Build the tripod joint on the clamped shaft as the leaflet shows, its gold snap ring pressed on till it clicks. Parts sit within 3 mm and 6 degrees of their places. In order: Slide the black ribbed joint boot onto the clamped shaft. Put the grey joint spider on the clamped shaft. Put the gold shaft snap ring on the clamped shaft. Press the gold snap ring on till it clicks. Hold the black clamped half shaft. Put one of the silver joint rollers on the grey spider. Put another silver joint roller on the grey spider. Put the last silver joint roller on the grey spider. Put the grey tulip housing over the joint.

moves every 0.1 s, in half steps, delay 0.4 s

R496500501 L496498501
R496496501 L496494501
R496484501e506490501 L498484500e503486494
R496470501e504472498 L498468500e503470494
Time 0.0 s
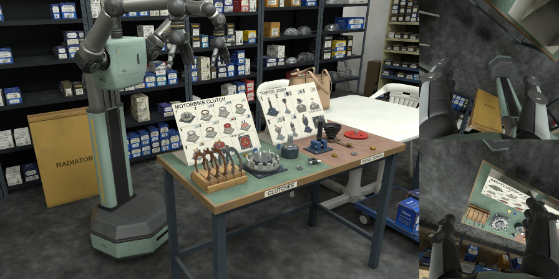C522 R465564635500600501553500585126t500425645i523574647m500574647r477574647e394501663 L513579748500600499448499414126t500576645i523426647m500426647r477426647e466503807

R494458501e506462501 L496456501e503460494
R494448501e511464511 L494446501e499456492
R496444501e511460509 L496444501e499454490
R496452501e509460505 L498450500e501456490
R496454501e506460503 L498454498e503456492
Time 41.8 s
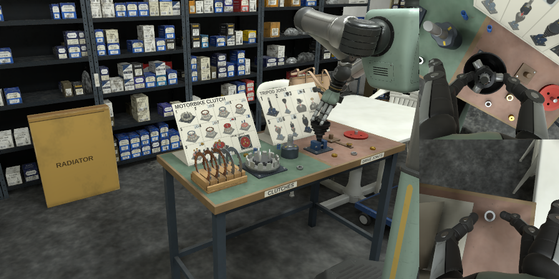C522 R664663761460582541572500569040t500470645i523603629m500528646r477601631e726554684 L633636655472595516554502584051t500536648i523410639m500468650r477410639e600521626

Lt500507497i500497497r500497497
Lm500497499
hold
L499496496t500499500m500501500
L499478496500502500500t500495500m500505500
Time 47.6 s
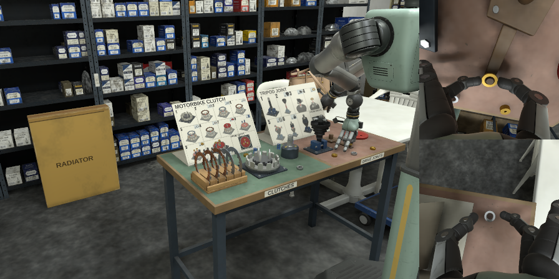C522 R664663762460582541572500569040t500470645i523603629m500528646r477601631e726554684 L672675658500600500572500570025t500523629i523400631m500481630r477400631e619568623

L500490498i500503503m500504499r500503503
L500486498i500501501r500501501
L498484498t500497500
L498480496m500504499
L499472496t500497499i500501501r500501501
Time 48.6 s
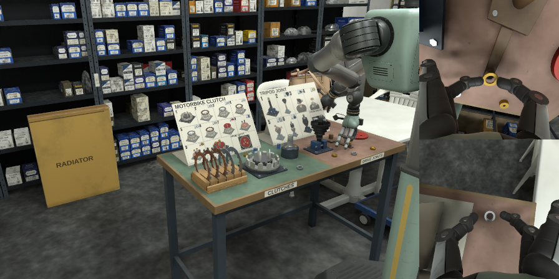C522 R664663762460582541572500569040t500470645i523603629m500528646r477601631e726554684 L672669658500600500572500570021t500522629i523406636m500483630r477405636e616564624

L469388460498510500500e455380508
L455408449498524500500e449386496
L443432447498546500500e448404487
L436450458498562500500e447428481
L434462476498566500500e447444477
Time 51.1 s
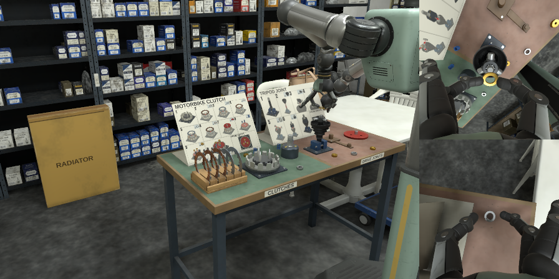C522 R664663762460582541572500569040t500470645i523603629m500528646r477601631e726554684 L631623654500600500586500449021t500522629i523406637m500483630r477406637e580513616

L502530504
L502530502
L499524494
L497512492
L497508490
L497508490
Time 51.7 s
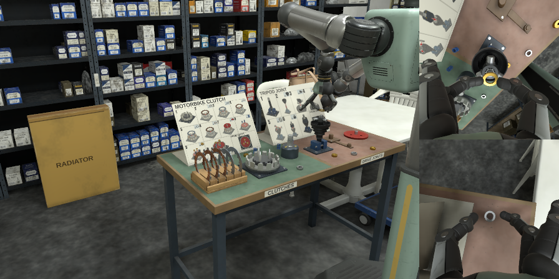C522 R664663762460582541572500569040t500470645i523603629m500528646r477601631e726554684 L632628655500600500586500449021t500522629i523406637m500483630r477406637e582516617

L497506494
L500506498
L500506498
L500506498
Lt500497499m500505497
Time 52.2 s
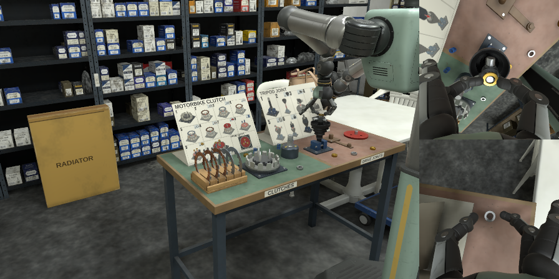C522 R664663762460582541572500569040t500470645i523603629m500528646r477601631e726554684 L631633654500600500586500448021t500522629i523406637m500483630r477406637e581519618

hold
hold
hold
hold
hold
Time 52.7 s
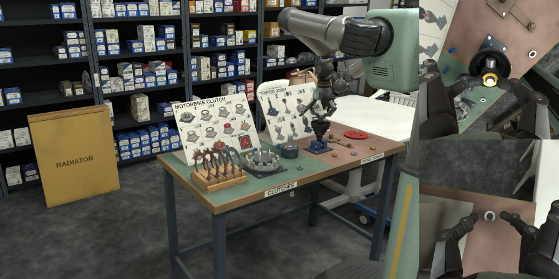C522 R664663762460582541572500569040t500470645i523603629m500528646r477601631e726554684 L632634654500600500586500448021t500522629i523406637m500483630r477406637e582520618

Lt500499500m500503499
Lt500500499m500501500
Lt500501500m500499500
hold
Lt500502500m500498500
Lt500502500m500498500
Lt500503500m500497500
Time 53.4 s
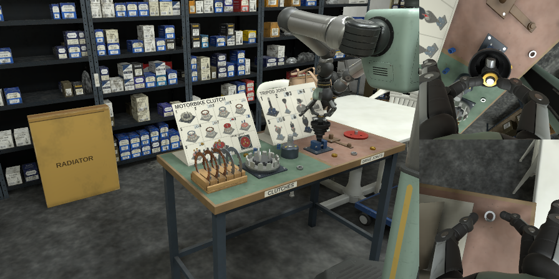C522 R664663762460582541572500569040t500470645i523603629m500528646r477601631e726554684 L632634654500600500586500449021t500522628i523406637m500483630r477406637e582520618

Lt500501500i500497497m500497500r500497497
Li500494495r500494495
Li500493494r500493494
L500496498i500494495r500494495
L500492498i500496496r500496497
L500488498
L499488496r500499499
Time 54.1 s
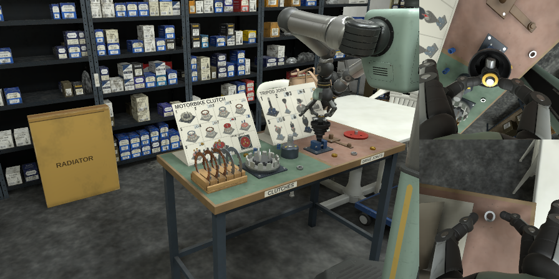C522 R664663762460582541572500569040t500470645i523603629m500528646r477601631e726554684 L632634654500600500586500448027t500524628i523403634m500479630r477403634e582520618

hold
Lm500499500r500499499
Lt500498500i500499500m500501500
Lt500495500m500505500
Lm500505500
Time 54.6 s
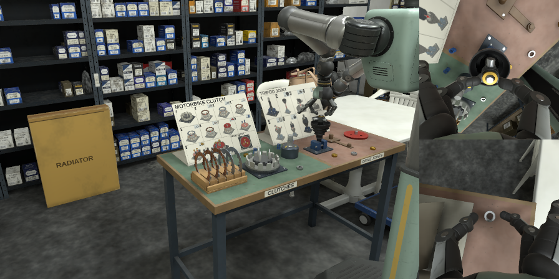C522 R664663762460582541572500569040t500470645i523603629m500528646r477601631e726554684 L632632654500600500586500449028t500524628i523398629m500479630r477399631e581519618

Lt500496501
Lt500497500m500503500
Lt500497500
Lt500497498i500501501m500507497r500499499
Lt500501500i500501500m500501500r500498498
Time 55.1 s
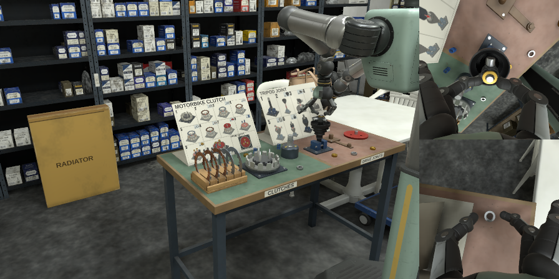C522 R664663762460582541572500569040t500470645i523603629m500528646r477601631e726554684 L632632654500600500586500449019t500520629i523397629m500483630r477399631e581519618

Lt500499500m500502500
Lm500497502r500497497
L500502498i500498498
L500506498i500498498
L499508496r500496497
L499514496
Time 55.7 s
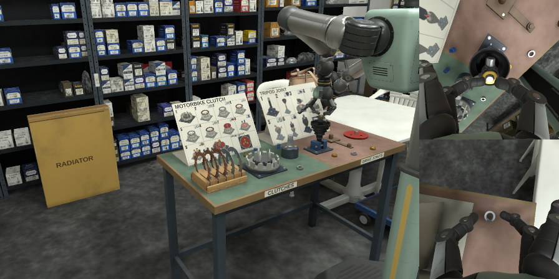C522 R664663762460582541572500569040t500470645i523603629m500528646r477601631e726554684 L632632654500600500586500449014t500518629i523401633m500486630r477400631e581519618

L499524496i500495496r500497497
L498532496t500500501r500499499
L498538496t500499501m500503500r500501501
L498536496t500494500i500500499m500511498r500506505
L498534498t500488497i500503503m500520492
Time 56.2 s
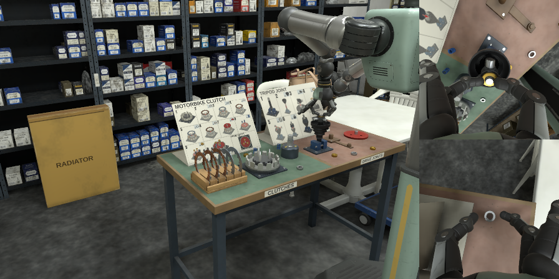C522 R664663761460582541572500569040t500470645i523603629m500528646r477601631e726554684 L632634654500600501586501449015t500517627i523403634m500484628r477397629e582520618

Lt500482493i500506505m500529484r500506505
Lt500480492i500506504m500530483r500506505
R500502500 L496528499t500481493i500505504m500529484r500506504
R500518502 L496516499t500487497i500501501m500522491r500502501
R498536502 L496504499t500498502i500494495m500507500r500495496
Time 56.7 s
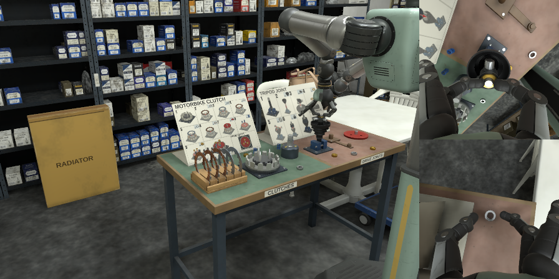C522 R664663761460582541572500569040t500470645i523603629m500528646r477601631e726554684 L632635654500600501586501448013t500516623i523403634m500485624r477402633e582521619

R498544500502500500500 L498498498t500507504i500491492m500494504r500490492
R498538500 L498492496t500508504m500491504
R502526498 L499490496t500509504i500492493m500488504
R501514494 L501494494m500494502
R503506494 L501500494t500502501
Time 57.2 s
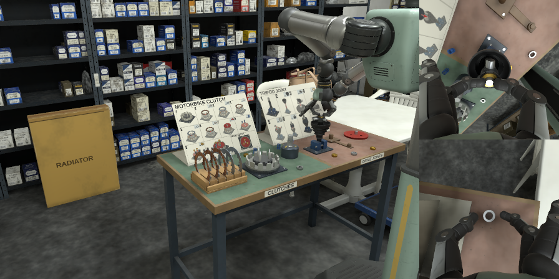C522 R664669762460582541572500569040t500470645i523603629m500528646r477601631e724558683 L632635654500600500586500448011t500516626i523405635m500487627r477404634e582521618

L499504496m500501500
R499498496
Lt500499500i500498498
hold
Lt500498500i500499499m500502500
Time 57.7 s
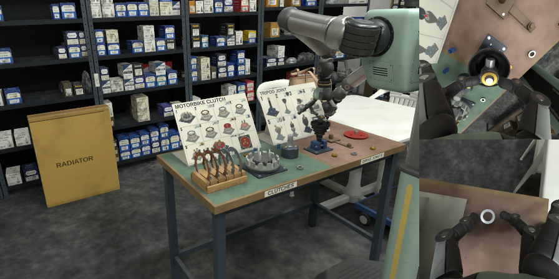C522 R664675762460582542572500570040t500470645i523603629m500528646r477601631e720565681 L632634654500600500586500448029t500524629i523399630m500478631r477398629e582520618

Lt500495500m500505500
hold
Lm500505500
Rt500499500 Lt500501499m500501499
Lt500500498i500501500m500503498r500504503
Li500502502r500505504
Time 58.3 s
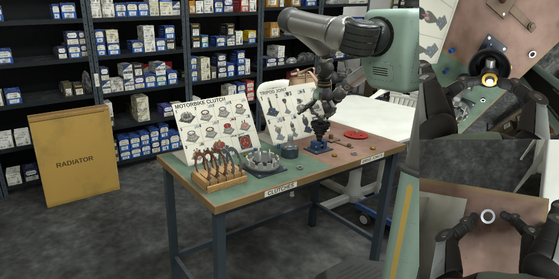C522 R664675762460582542572500570039t500471645i523603629m500528646r477601631e720565681 L632634654500600500586500448021t500521629i523399631m500482631r477398629e582520618

L500496498t500498499i500503502m500503499r500505504
L500490498i500501501r500504503
L499488496i500501501r500504503
L499490496t500498499i500503502r500504503
L500494498t500498500i500502501m500502500
Lt500499501i500494495m500499501r500493494
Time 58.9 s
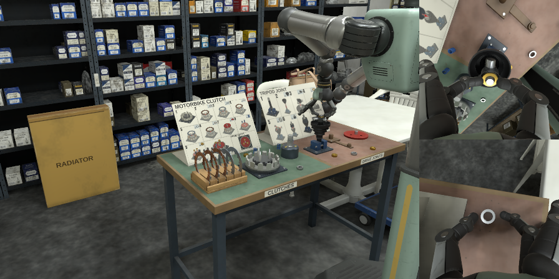C522 R664675762460582542572500570039t500471645i523603629m500528646r477601631e720565681 L632634654500600500586500449021t500521629i523403634m500483630r477402633e582520618

Lt500500501m500500501r500492494
Lt500498500i500497498m500502500r500496497
Lt500499501i500498498m500499501r500498499
Lt500505507i500499499m500492507
Lt500522516m500474516r500499499
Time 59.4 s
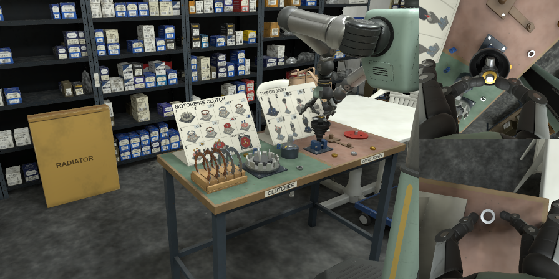C522 R664675762460582542572500569040t500471645i523603629m500528646r477601631e720565681 L632632654500600500586500449016t500519629i523402633m500486630r477403633e581519618

Lt500545517i500497497m500459517r500499499
Rt500498501 Lt500551510m500453510
Lt500537503
Lt500523498i500497497r500499499
Lt500510498m500492499
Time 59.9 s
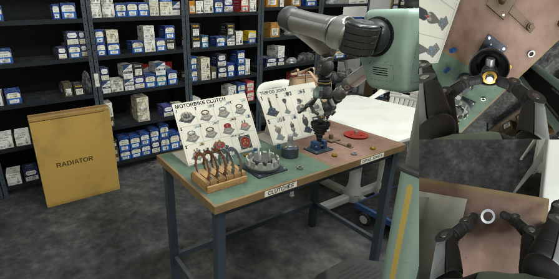C522 R664675762460582542572500569040t500471645i523603629m500528646r477601631e720565681 L632632654500600500586500449038t500528639i523399631m500472641r477399631e581519618

Lm500493499
Rt500502500m500499500r500502498 Lt500502499
Rt500505500m500496501
Rt500506500
Rm500496500
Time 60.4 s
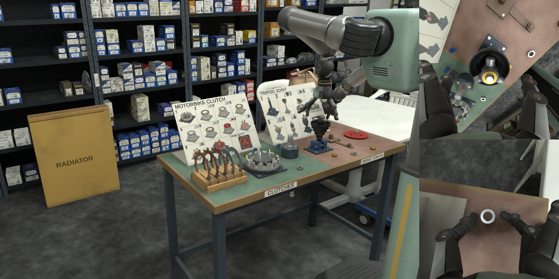C522 R664675762460582542572500569040t500470645i523603629m500528646r477601631e720565681 L632632654500600500586500449124t500573646i523400631m500431648r477398629e581519618

Rt500506500m500494500
Rt500506500m500494500
Rt500506500
Rt500506500m500498500
Rt500504498i500498502m500495498r500502498
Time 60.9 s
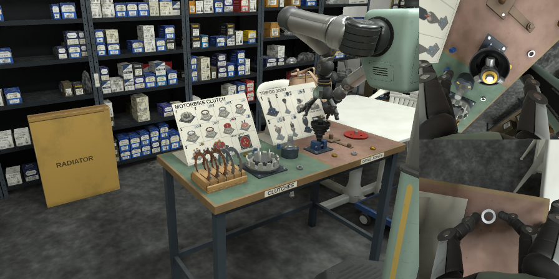C522 R663675762460582541572500570031t500475645i523603629m500523647r477600631e720565681 L632632654500600500586500449126t500575645i523400631m500426647r477397629e581519618

Ri500494505m500493497r500499500
R502496498500500500500t500505498m500491497r500498502 L499494496500498500500t500499500i500498498m500502500
R502482498498500500500i500494505m500493498r500498502 L497474492500494500500t500495500m500505500
R503462496494502503500i500494505 L490460485502488502500t500492500m500509500
R514436486483508508500i500494504 L477484459504474503500t500489500m500510500
R529420472467514512500 L461518434505460507500t500490499m500511499
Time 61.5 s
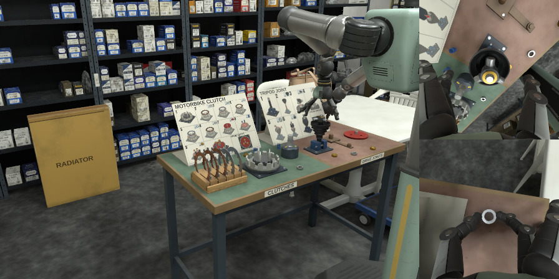C522 R664675762460582541572500570025t500477645i523599632m500520646r477597634e720565681 L632632654500600500586500449126t500575645i523400631m500426647r477397629e581519618

R544414462454520516500 L456536427507452507500t500491499m500510499e463522481
R550420453444524517500 L457540433509450507500t500493499m500510499
R548430447441526514500i500499501r500499501 L464540440509450507500t500494500m500510500
R537436443439526510500 L466538442509450507500t500494500m500511500
R522444437438526506500 L465536444511450505500t500493500m500512500
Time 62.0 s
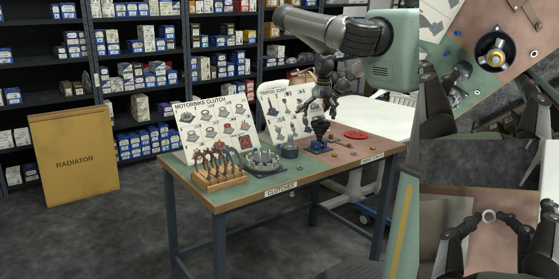C522 R669659757456586527578521559025t500478645i523592637m500520647r477597634e734550685 L624632643495600504597506475103t500562645i523400632m500441647r477397629e574518613

R511452430436528502500 L465536444513448504500t500492500m500512500
R496460426437526498500 L465536444513448504500t500491500m500512500
R484470423437524494500 L467534444513450504500t500491500m500512500
R474476423438524490500 L467536444515450504500t500491500m500512500
R466482422438524486500 L465538444515450504500t500491500m500505500e489540489
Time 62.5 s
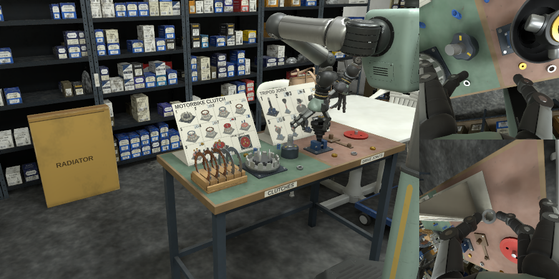C522 R678644741451586490585550516025t500478645i523591638m500520647r477596635e742542685 L614643628486599509597512523079t500554645i523400632m500457646r477397629e567527609

R459486419437522482500 L462540438516450502500t500491500m500505500e483544480
R455488415439520480500 L462542438518452502500t500491500e471568461
R449486404441518477500 L459544435516454502500t500490500e463574450
R448486398446514475500 L459542435514460502500t500499500e467562450
R448484392457510479500 L469532450512472500500t500497499i500499499m500506499r500503503e469544448
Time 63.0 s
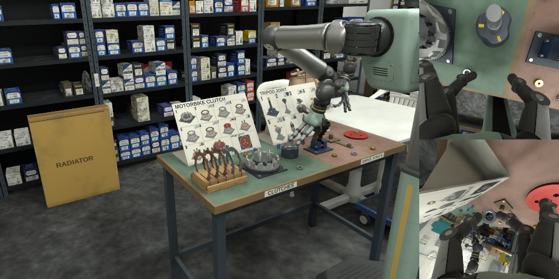C522 R671638721452575455588537469025t500478645i523591638m500520647r477596635e730544686 L604653613477596514575508565055t500542645i523400632m500470646r477397629e562538606

R447482388472506485500 L482520466508484501500t500498500i500497497m500501500r500500501e472536451
R451482385485502492500 L492508483t500495500e482522466
R452480391 Lt500495500r500499499
R455482403500500502500 Lt500499500m500499500
R459484417 L502500500t500497499i500498498m500504499r500501500
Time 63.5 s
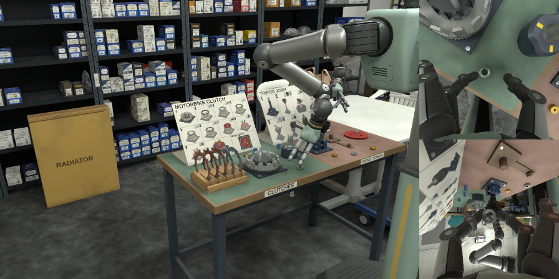C522 R656634693458559431586502449025t500478645i523591638m500520647r477596635e721549685 L595663599471594518552500586043t500535645i523401633m500474646r477398630e554554592

R470488441 Lt500498500i500497498m500499500r500498498
R479492460
R491496481 Li500496496
R499496492 L502498498t500499500
hold
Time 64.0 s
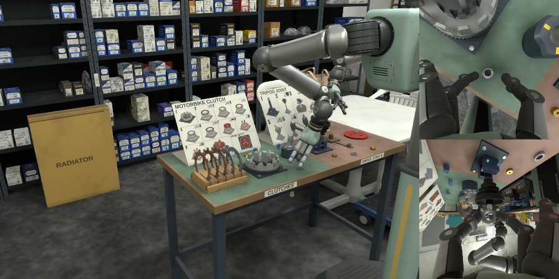C522 R645630671458558430586500449025t500478645i523591638m500520647r477596635e733556683 L595663598471594518551500586040t500532645i523402633m500474646r477400632e553555591

Lr500497497
hold
hold
R502500498 L504498498
R502502500 L504498499
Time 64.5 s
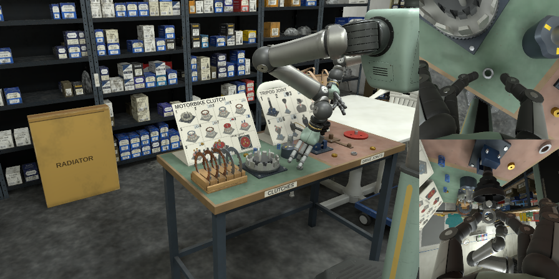C522 R643629667458557430586500449025t500478645i523591638m500520647r477596635e734558683 L595663598471594518551500586040t500530645i523398629m500473646r477399631e553555591

hold
R502498498
hold
hold
hold
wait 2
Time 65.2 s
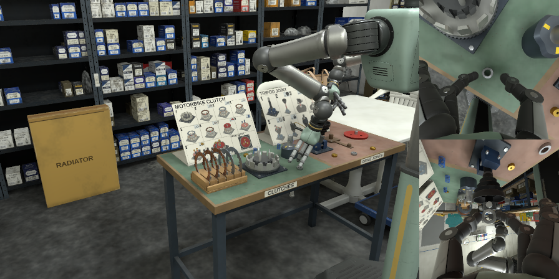C522 R643630667458557430586500449025t500478645i523591638m500520647r477596635e734558683 L595663599471594518551500586040t500530645i523398629m500472646r477400631e553555591

R499518492 L501518496e493522479
R496534486 L501536494e487540461
R491534481 L497542494e488542455
R489524479 L498538498e492538455
R491514481 L500530498e493528465
R493504481 L502520498e495516476
R494498483 Le498506488
R492498485
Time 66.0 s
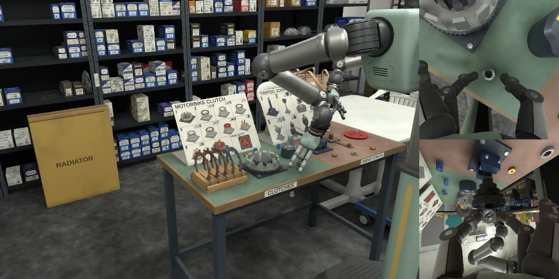C522 R642636665458557429586500449025t500478645i523591638m500520647r477596635e732561682 L594671598471594517551500586040t500530645i523398629m500472646r477400631e551564583

R492498485
R492498485 Lm500500501
hold
R499498492
R499498494
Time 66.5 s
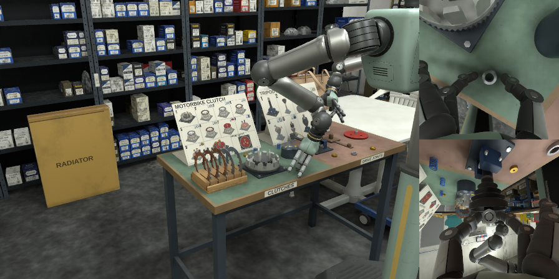C522 R639637661458557430586500449025t500478645i523591638m500520647r477596635e732563681 L594674598471594517552500586040t500530645i523398629m500472646r477400631e551567580

Lm500500501
hold
Le499504492
L502500498
Le496504488
